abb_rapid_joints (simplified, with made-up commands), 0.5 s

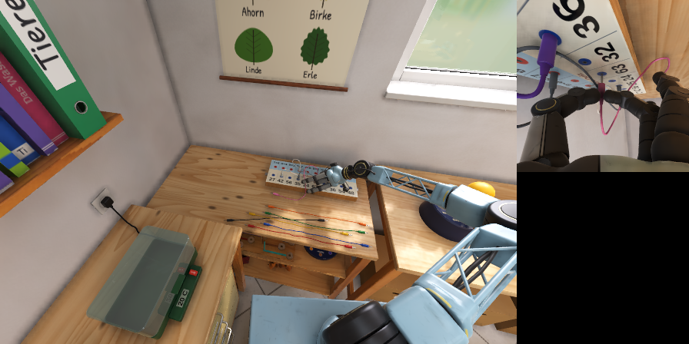R joints 63 84 67 98 126 -25 51, 822 -75 79, 45 57 -69, -75 66 6, 4, tips 0 -16 159, 30 93 176, 0 11 160, -30 96 176. Torso joints 559. Base. Camera 21 207 932, 70 4 -72, 5 -100 0
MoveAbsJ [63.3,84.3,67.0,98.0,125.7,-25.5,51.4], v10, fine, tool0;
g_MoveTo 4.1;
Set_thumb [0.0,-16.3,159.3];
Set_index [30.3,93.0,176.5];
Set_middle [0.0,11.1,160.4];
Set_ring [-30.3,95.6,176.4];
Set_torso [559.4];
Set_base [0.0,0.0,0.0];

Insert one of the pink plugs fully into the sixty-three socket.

MoveAbsJ [64.0,85.4,68.0,98.3,124.6,-25.7,48.3], v10, fine, tool0;
g_MoveTo 0.0;
Set_thumb [0.0,-7.3,153.4];
Set_index [30.3,93.2,176.2];
Set_middle [0.0,-1.0,153.3];
Set_ring [-30.3,95.5,176.5];
